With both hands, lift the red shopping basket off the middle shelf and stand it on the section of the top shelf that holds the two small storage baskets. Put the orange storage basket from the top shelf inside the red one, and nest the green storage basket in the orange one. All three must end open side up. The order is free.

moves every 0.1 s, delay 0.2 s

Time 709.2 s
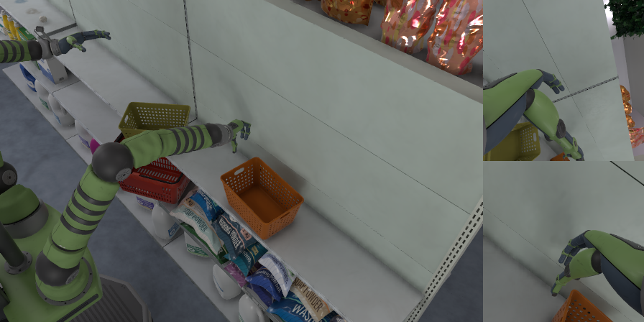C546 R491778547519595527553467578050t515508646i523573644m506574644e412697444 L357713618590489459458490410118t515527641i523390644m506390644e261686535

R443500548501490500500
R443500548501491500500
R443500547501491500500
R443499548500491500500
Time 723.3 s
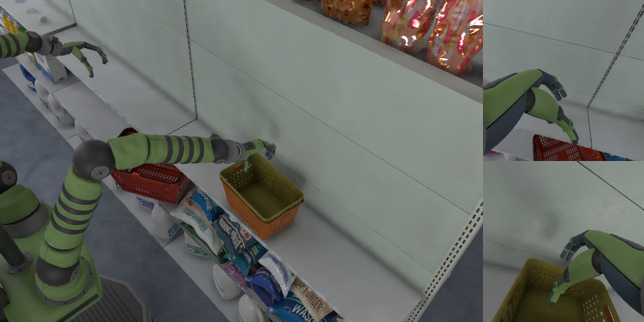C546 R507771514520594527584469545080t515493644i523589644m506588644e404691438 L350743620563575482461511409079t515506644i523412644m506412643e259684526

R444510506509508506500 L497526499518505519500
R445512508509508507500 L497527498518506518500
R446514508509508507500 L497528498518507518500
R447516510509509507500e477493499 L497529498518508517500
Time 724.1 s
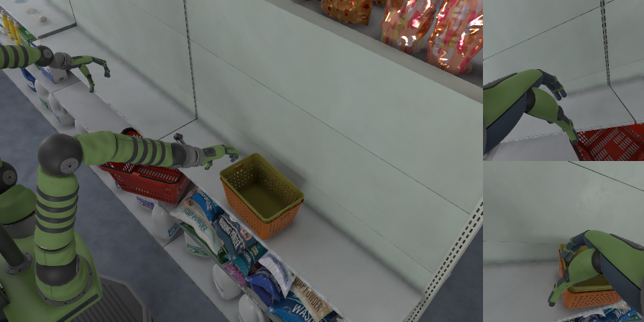C546 R472780522514589543594474522080t515493644i523589644m506588644e385683435 L346763621527595512441526424079t515506644i523412644m506412643e260683526

R453524515509508506500 L495533498517513514500
R462521512507507505500 L496527499514511511500
R472516509506505504500 L496520499510508508500
R481511506504503503500 L497514499507506505500
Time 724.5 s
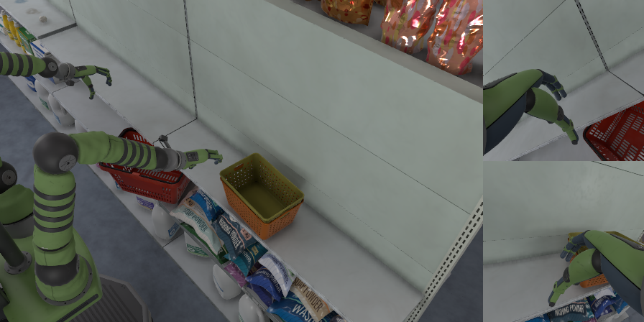C546 R457787527513585550597478511080t515493644i523589644m506588644e383683437 L345773622515595527427529438079t515506644i523412644m506412643e261684529

R485509505503503502500 L497512498506505504500
R486508505503502502500 L497511498505505504500
R486508505503502502500 L497510499505505503500
R485509505503502502500 L497511499505506504500
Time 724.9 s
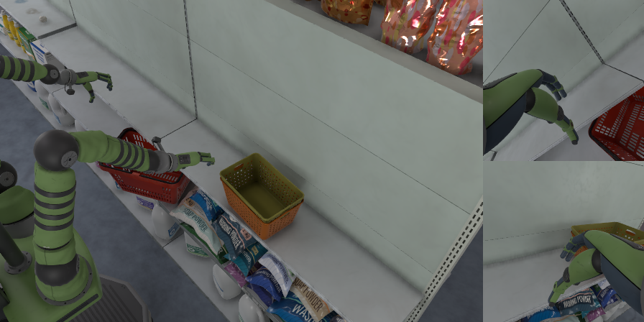C546 R452790530513584553598481507080t515493644i523589644m506588644e382683440 L344778622512594533422530445079t515506644i523412644m506412643e260684531

R483512506504503503500 L497515499506508504500e497504510
R480514508504504503500 L496518499507509505500e500504511
R478516510505505503500 L496521499508510505500e503503511
R474520512505505504500 L495526500509513505500
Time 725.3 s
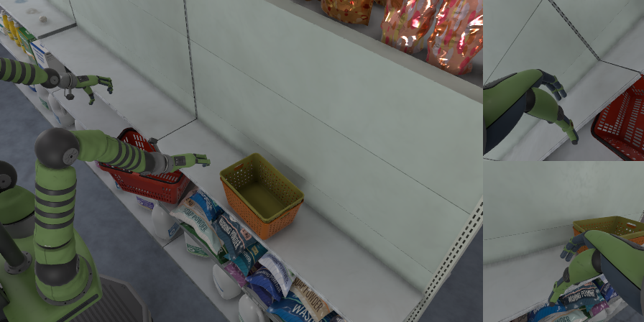C546 R447793532512582556598483503080t515493644i523589644m506588644e382684443 L343782623511592538417529452079t515506644i523412644m506412643e260685533

R471525515507506504500 L493531500510515506500
R467530518508507505500 L491537500511518506500
R465533520508507505500 L490542500511521505500
R464536521509508506500 L489545500510523503500
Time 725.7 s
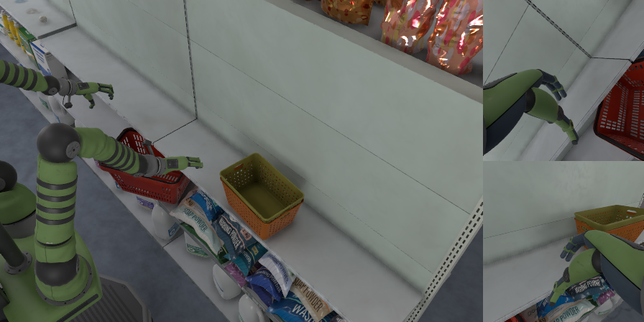C546 R439800537513578561599487496080t515493644i523589644m506588644e380687451 L341790624511588546410528467079t515506644i523412644m506412643e264686537

R465538522509508506500 L489546500509525502500
R466539523509508506500 L488547500507526500500
R467540524508507506500 L488547500506526499500
R468541525508507505500 L487546501505526497500
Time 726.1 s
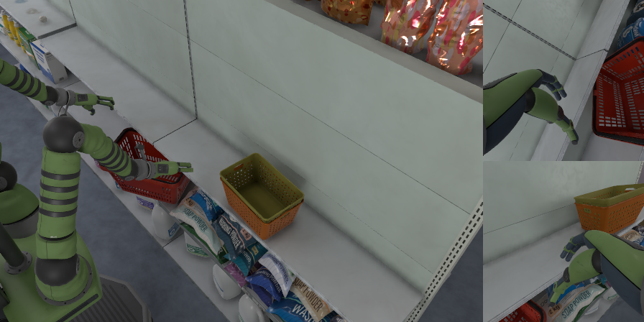C546 R428812545514573567599493487080t515493644i523589644m506588644e377693465 L338804625521583551404528494079t515506644i523412644m506412643e276688547

R470542525508507505500 L487545502505525496500
R473543525508507505500e485537546 L487543502505525495500
R478544524507506505500e488539544 L488541502504525495500
R486545523506505504500 L490543503504525495500
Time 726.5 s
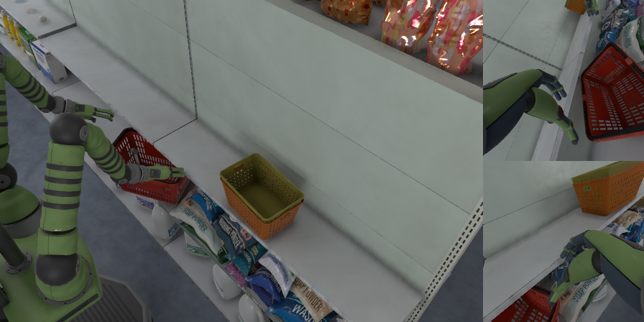C546 R420823553515569571598499480080t515493644i523589644m506588644e375700476 L336817626536580548407530518079t515506644i523412644m506412643e285695558

R494546520504504503500 L494548507504524496500
R502545518503502502500 L501554510503520496500
R507543515502501501500 L507557513502514497500
R510538513 L512554514501509498500
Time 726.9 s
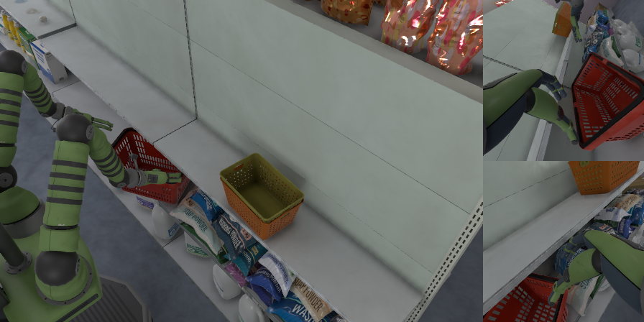C546 R416838561516565574597505474080t515493644i523589644m506588644e372715492 L334833628553576539418534546079t515506644i523412644m506412643e294714578

R510531510 L513546513e518548528
R508522507 L511534510
R505513503 L507520506
hold
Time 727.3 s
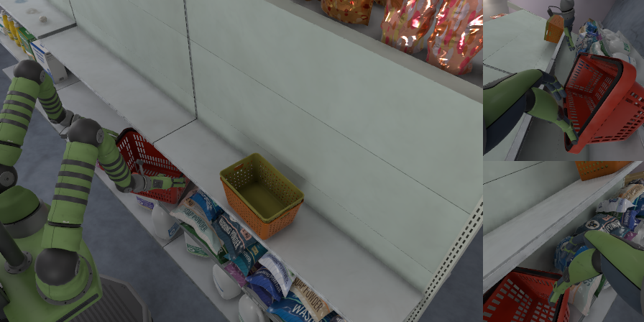C546 R419849565516564575596505474080t515493644i523589644m506588644e375725499 L338848632557575535422535552079t515506644i523412644m506412643e300730588

hold
hold
hold
hold
hold
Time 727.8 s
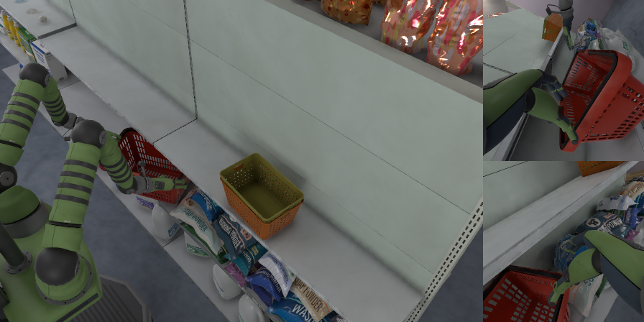C546 R420851565516564575596505474080t515493644i523589644m506588644e376727500 L339851633557574535422535552079t515506644i523412644m506412643e300732590

hold
L501498499
R501499499
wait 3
R503505507i500498500m500497500 L503504507t500498500i500502500m500502500
R506511515t500503501i500495500m500495500 L506511515t500495501i500505500m500505500
R509518523t500504501m500495500 L509519523500499500500t500495501i500505500
R511522527i500495500m500495500 L511523527t500495501i500505500m500505500
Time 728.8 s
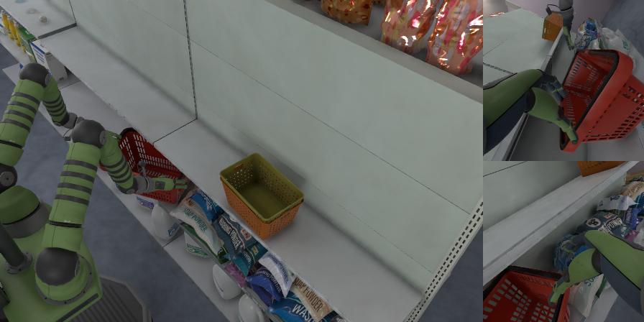C546 R420851566516564575596505474080t515493644i523588644m506587644e376727500 L339851633557574535422535552078t515505644i523412644m506412643e301732590

R510525527t500503500i500495499m500494499 L511525525t500495501i500505500m500505500
R508526525t500503500i500495499m500494499 L511525522t500495501i500505500m500505500
R504526521t500504500i500495500m500495500 L510525518t500495500i500505500m500505500
R502526517t500505501i500496501m500495501 L509524515t500496500i500505500m500505500
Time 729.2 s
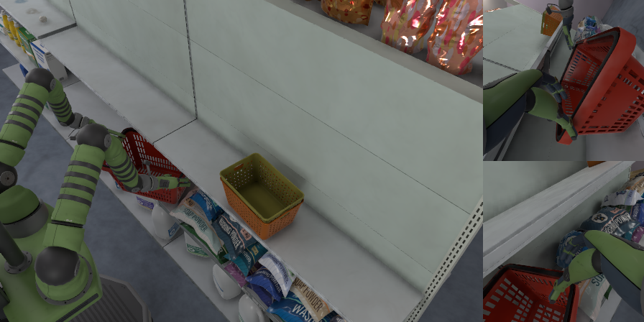C546 R423857574516564575596505474069t515497645i523581644m506580644e377735504 L342857641557575535422535552065t515499645i523419644m506419644e302741593

R500524514t499505500i500496500m500495500 L508523512t499495500i500505500m500505500
R500521512t499505501i500495500m500495500e497525509 L508521509t499501500i500505500m500505500
R500515508t500505501i500495500m500494500 L507515505i500505500m500505500
Rt500505501i500495500m500495500 Li500505500m500505500
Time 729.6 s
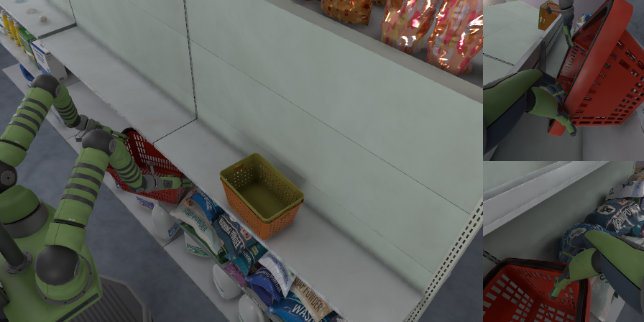C546 R424866581516564575596505474054t515504645i523575644m506572644e378746509 L345866647556575535422535552051t515492646i523426644m506426644e304752596

Ri500495500m500495500 Li500505500m500505500
Rt500504500i500495500m500495500 Li500505500m500505500
Rt500504500i500495500m500495500 Li500505500m500505500
Rt500504500i500495500m500495500 Li500505500m500505500
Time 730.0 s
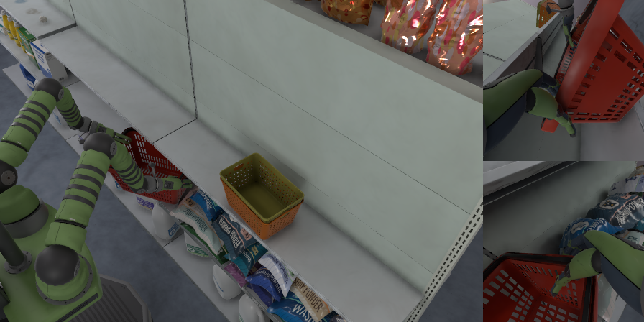C546 R424870582516564575596505474043t515509646i523568644m506566644e377749509 L347869648557575535422535552047t514495646i523433644m506433644e305754597

Rt500499500i500495500m500495500 Li500505500m500505500
Rt500498500i500495500m500495500 Li500505500m500505500
Ri501500500m500495500 Li500505500m500505500
Ri500501500m500495500 Li500505500m500505500
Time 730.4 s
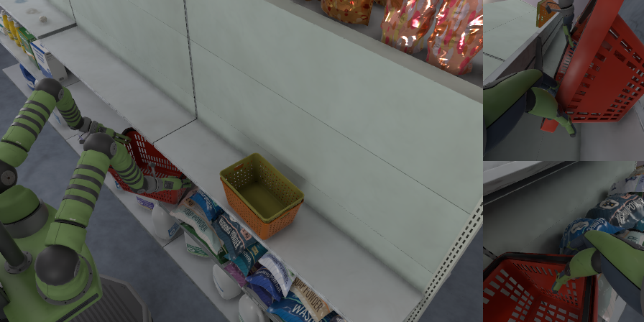C546 R424870582517564575596505474034t515512646i523562644m506559644e377749509 L347869648557575535422535552040t514495646i523439644m506439644e305754597

Rm500494500 Li500505500m500505500
Rm500494500 Li500505500m500505500
Rm500494500 Li500505500m500505500
Rm500494500 Li500505500m500505500
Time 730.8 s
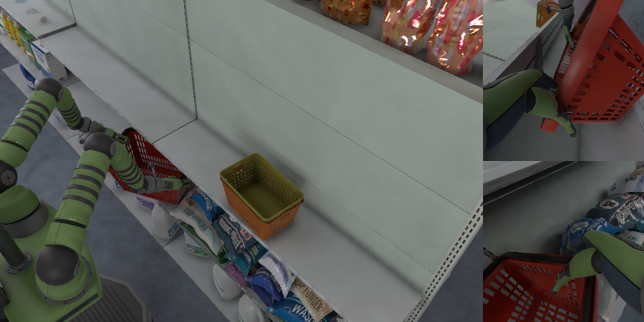C546 R424870582516564575596505474032t515511646i523563644m506552644e377749509 L347869648557575535422535552034t514495646i523446644m506446644e305754597

Rt500506501i500496499m500498499 Li500500499m500505500
Rt501521501i499487495m500495496 Li500501500m501500500
Rt501536499i497479491m499491493 Lt501486502i498509496m500503497
Rt501535498i497479491m499489493 Lt501470502i496518492m500508495
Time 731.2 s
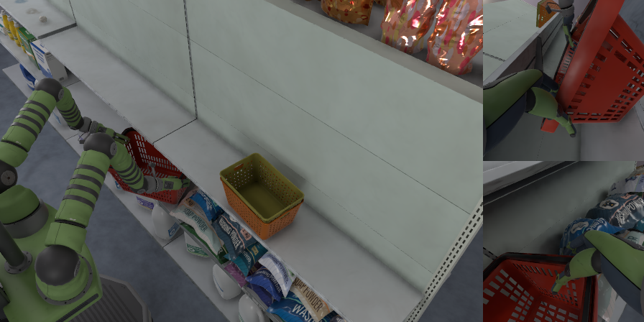C546 R424870582517564575596505474025t515514647i523561643m506548644e377749509 L347869648557574535422535552030t514495646i523448644m506451644e305754597

Rt500531496i497478492m499483493 Lt502460500i495523487m499512493
Rt500528495m499481492 Li495524487m499513493
R499496498t499527495i499482493 L499497499t501466498i495527486m499516492
R494488493t499528495 L497489497501500501500
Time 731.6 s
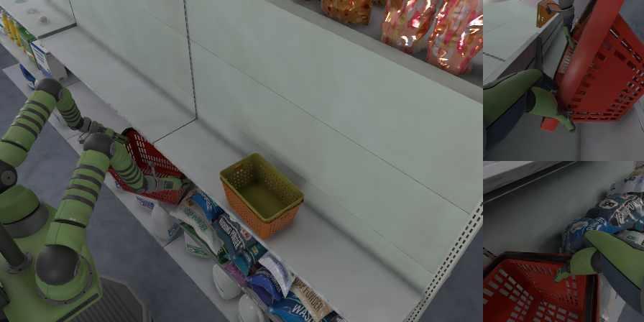C546 R424870582517565574596505473003t517531649i521552641m505547643e377749510 L347870648557574535422535552021t515485648i522449644m506450643e304754597

R486479486501501501500 L493482494500501502500
R473477473500504501500 L488479490500505503500
R461479462499507502500 L484482487499508504500
R451485453498510502500t497528495i497484493 L482487485498511505500
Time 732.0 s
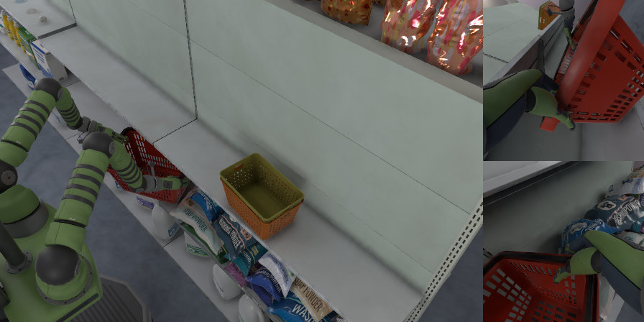C546 R422867580518565574596506471004t518530648i522551642m508546644e375744508 L346867647559574534424537553019t516484648i523450644m507450644e303752597

R446487449498511502500 L482491483497512505500
R443489446498512502500e465478491 L483493481497513505500
R442488446498512502500e465479490 L483494480497513505500
R442489446498512502500 L484495479497514505500
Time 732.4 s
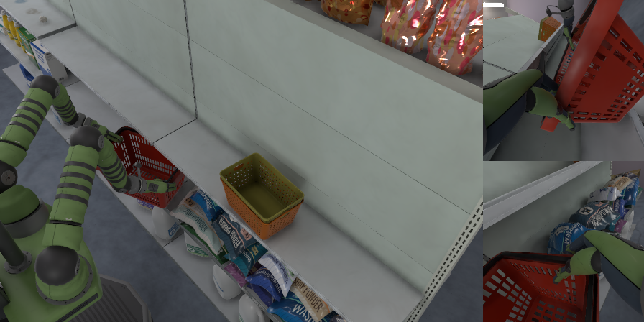C546 R408863567525568569591506460004t517530648i521551642m508546644e366736506 L340863642561576525430537561019t516484648i523450644m507450644e302750596

R442487447498512502500 L485494478497514505500
R443484448498513503500 L487491477497514505500t499468498i495526487m498515493
R445477449498513503500t496528495i499485494 L490485476498513505500e511488494
R452463452498511502500 L494472476498512505500
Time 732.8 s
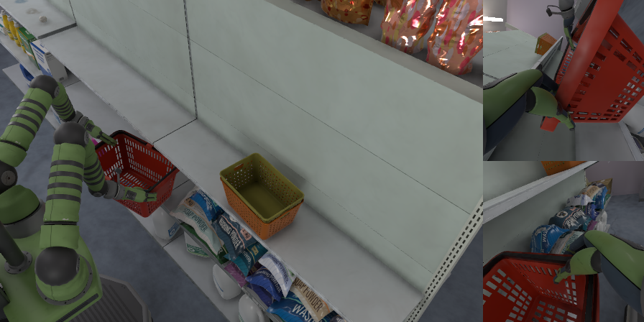C546 R391860550534571562584506447004t517530648i521551642m508546644e356730503 L335862635562578512439538570019t516484648i523450644m507450644e302750596

R461451456499509502500 L499459476499511505500
R475438465500507501500 L506444480499508504500
R489430473 L510434483500505503500
R500425480501502500500 L514428486501503503500
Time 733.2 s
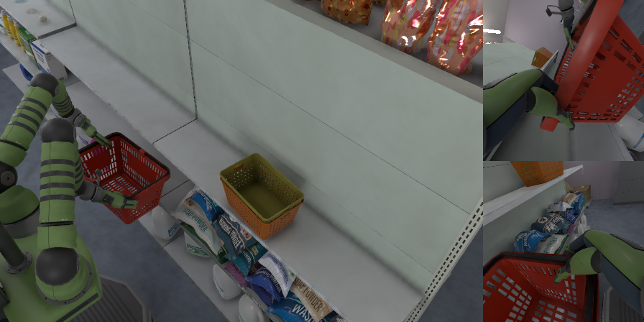C546 R377850536540574554576507435004t517530648i522552642m508546644e353719495 L333854628561579501448539576018t515483648i522450645m506450644e304742593

R507424483 L517425487
R512424485501500499500 L520424488502501502500
R516425486 L523424489502501502500
R521426487 L526425489e499449462
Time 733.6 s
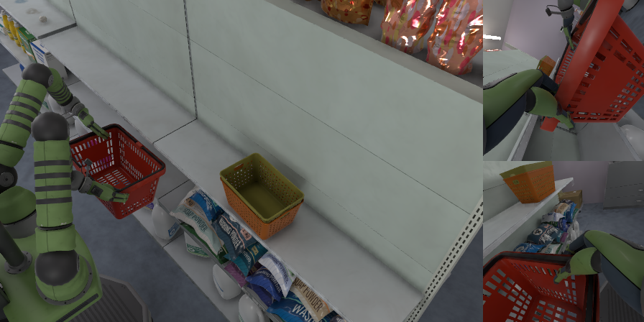C546 R376831530542575551573506431004t517530648i522552642m508546644e357706484 L336835624560580498451539578018t515483648i522450645m506450644e304729587

R525427487503499498500 L530426489502500501500
R530429487t495528495i498486494 L534428488503500501500
R533431487 L536430488
R536433488503498498500 L538431488503499501500
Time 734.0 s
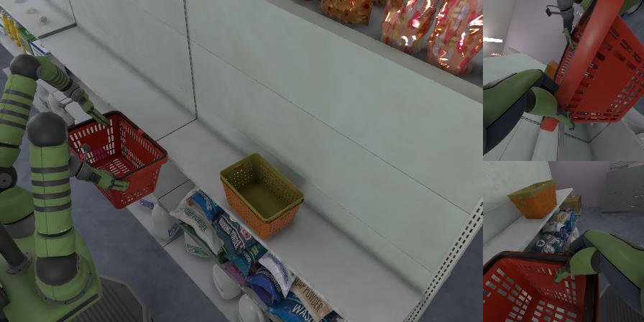C546 R383806526543575551572506430004t517530648i522552642m508546644e367689462 L344810620561579497453539579018t515483648i522450645m506450644e302710573

R538434488 L539432489503499501500
R538435489503498497500 L539434489t498469497i495525486m499514493
R536438490 L537437490503499501500
R530447491503498497500 L531446491503499501500
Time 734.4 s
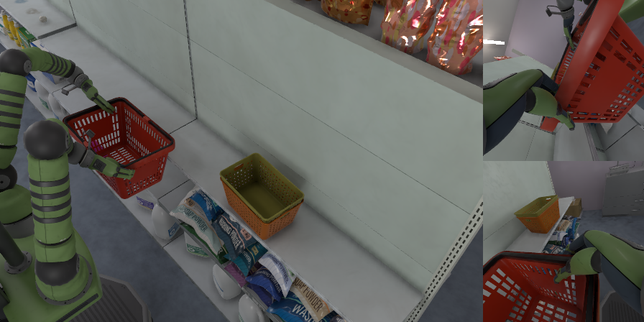C546 R392788523544574551571506430003t516531649i522552643m508546644e373684447 L354792617561579497453539579018t515483648i522450645m506450644e300702566

R524457493 L524457493503499501500i494524487
R515472495 L515473495
R508484497 L508485497
hold
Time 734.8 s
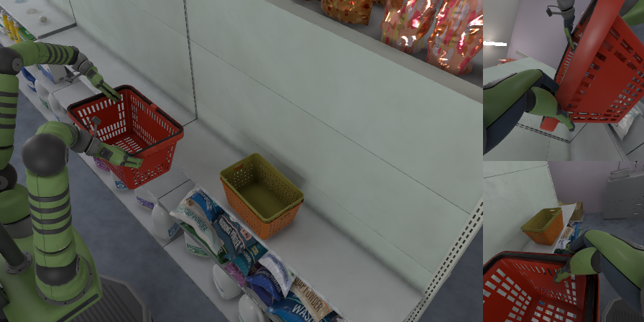C546 R403770520545573552571506430003t516531649i522552643m508546644e379681430 L365773614562578498454539580020t515485648i524450645m505450644e298696557

hold
hold
Ri499487495
R501498499 L502500499
